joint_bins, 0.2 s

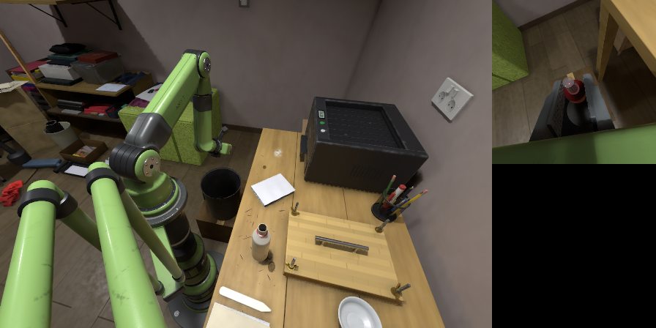R joints -37 64 131 22 -74 -159, 355 263 778, 61 43 -67, 58 -81 1, 28. Camera 43 -410 1390, 38 61 -70, 85 -53 0

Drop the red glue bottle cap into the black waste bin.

115 155 111 132 118 132 1
